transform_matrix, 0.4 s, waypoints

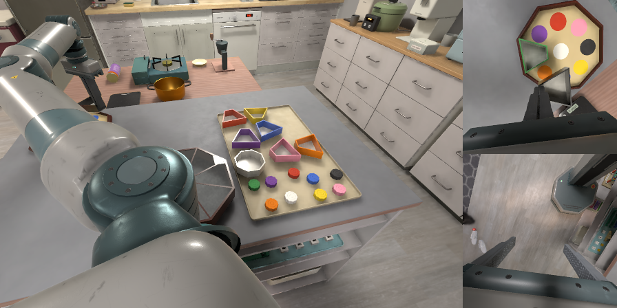R 438 -393 294, 0 0 -100, 0 100 0, 128. L -21 964 98, -1 0 -100, -63 77 0, 3. Base. Head 62 44. Camera 90 74 537, 34 63 -70, 88 -47 0
right matrix: -1.000 0.000 -0.002 0.438 0.000 1.000 0.000 -0.393 0.002 0.000 -1.000 0.294; gripper: 0.128
left matrix: -0.773 -0.635 -0.006 -0.021 -0.635 0.773 -0.001 0.964 0.005 0.003 -1.000 0.098; gripper: 0.003
base: 0.000 0.000 0.000
head: 1.083 0.770

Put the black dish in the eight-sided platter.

right matrix: -1.000 0.000 -0.003 0.437 0.000 1.000 0.000 -0.394 0.003 0.000 -1.000 0.294
left matrix: -0.773 -0.635 0.000 -0.022 -0.635 0.773 0.004 0.964 -0.003 0.003 -1.000 0.100
base: -0.054 0.014 0.000
